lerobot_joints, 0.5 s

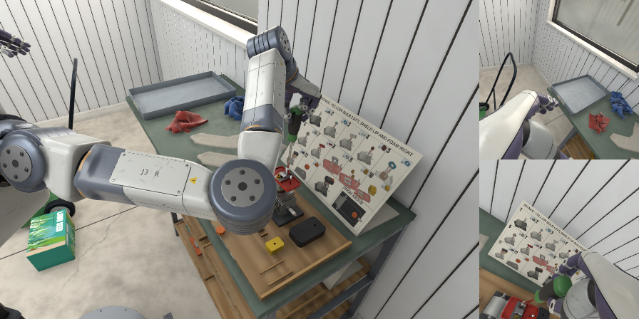R joints -28 85 51 100 59 -91 51, 446 -620 353, 1 1 -100, 63 -78 0, 24, tips 15 27 124, 24 66 125, 6 67 125, -10 42 56, -22 41 51. L joints 47 71 -15 121 80 -73 85, 517 272 438, 25 -72 -64, -91 -41 10, 96, tips 15 12 123, 21 -106 124, 4 -106 125, -13 -107 122, -28 -104 102. Torso joints 789. Camera -219 -630 739, 75 18 -63, 23 -97 0
{"right_j1.pos": -28.4, "right_j2.pos": 85.1, "right_j3.pos": 51.4, "right_j4.pos": 100.3, "right_j5.pos": 59.3, "right_j6.pos": -91.1, "right_j7.pos": 51.4, "right_grip.pos": 25, "right_thumb_x.pos": 14.5, "right_thumb_y.pos": 27.3, "right_thumb_z.pos": 124.0, "right_index_x.pos": 24.1, "right_index_y.pos": 66.1, "right_index_z.pos": 125.1, "right_middle_x.pos": 6.2, "right_middle_y.pos": 67.2, "right_middle_z.pos": 124.7, "right_ring_x.pos": -10.2, "right_ring_y.pos": 42.0, "right_ring_z.pos": 56.4, "right_little_x.pos": -21.8, "right_little_y.pos": 41.5, "right_little_z.pos": 51.1, "left_j1.pos": 47.2, "left_j2.pos": 71.0, "left_j3.pos": -15.0, "left_j4.pos": 121.4, "left_j5.pos": 79.7, "left_j6.pos": -72.9, "left_j7.pos": 85.2, "left_grip.pos": 100, "left_thumb_x.pos": 15.0, "left_thumb_y.pos": 12.0, "left_thumb_z.pos": 123.1, "left_index_x.pos": 21.1, "left_index_y.pos": -105.6, "left_index_z.pos": 124.2, "left_middle_x.pos": 4.0, "left_middle_y.pos": -106.2, "left_middle_z.pos": 125.3, "left_ring_x.pos": -12.6, "left_ring_y.pos": -106.9, "left_ring_z.pos": 121.5, "left_little_x.pos": -28.1, "left_little_y.pos": -104.4, "left_little_z.pos": 102.2, "t1.pos": 789.1}

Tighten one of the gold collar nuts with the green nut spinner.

{"right_j1.pos": -28.2, "right_j2.pos": 90.9, "right_j3.pos": 46.2, "right_j4.pos": 99.6, "right_j5.pos": 57.0, "right_j6.pos": -98.4, "right_j7.pos": 72.0, "right_grip.pos": 32, "right_thumb_x.pos": 14.4, "right_thumb_y.pos": 23.5, "right_thumb_z.pos": 124.1, "right_index_x.pos": 24.0, "right_index_y.pos": 70.5, "right_index_z.pos": 125.3, "right_middle_x.pos": 6.2, "right_middle_y.pos": 71.5, "right_middle_z.pos": 124.9, "right_ring_x.pos": -10.1, "right_ring_y.pos": 41.7, "right_ring_z.pos": 56.1, "right_little_x.pos": -21.1, "right_little_y.pos": 40.7, "right_little_z.pos": 51.3, "left_j1.pos": 47.3, "left_j2.pos": 71.1, "left_j3.pos": -15.0, "left_j4.pos": 121.7, "left_j5.pos": 79.7, "left_j6.pos": -73.0, "left_j7.pos": 85.4, "left_grip.pos": 100, "left_thumb_x.pos": 15.0, "left_thumb_y.pos": 12.0, "left_thumb_z.pos": 123.1, "left_index_x.pos": 21.1, "left_index_y.pos": -105.6, "left_index_z.pos": 124.2, "left_middle_x.pos": 4.0, "left_middle_y.pos": -106.2, "left_middle_z.pos": 125.3, "left_ring_x.pos": -12.6, "left_ring_y.pos": -106.9, "left_ring_z.pos": 121.5, "left_little_x.pos": -28.2, "left_little_y.pos": -104.4, "left_little_z.pos": 102.2, "t1.pos": 789.0}
